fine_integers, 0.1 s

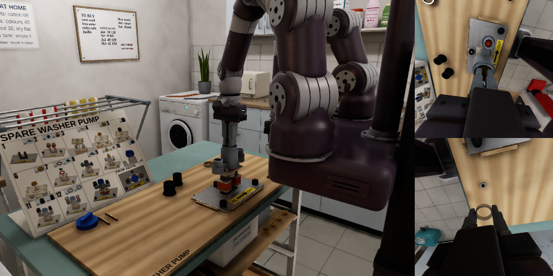R 308 -238 101, -1 0 -100, 100 0 -1, 37. L 363 -4 193, 0 0 -100, -100 0 0, 11. Base. Camera -159 744 482, 61 -74 -29, -77 -63 -1
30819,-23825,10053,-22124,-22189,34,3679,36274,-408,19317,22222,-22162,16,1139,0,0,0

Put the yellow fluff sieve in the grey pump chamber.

30842,-23837,10042,-22125,-22190,30,2414,36297,-484,19340,22221,-22164,37,735,-12,3,0
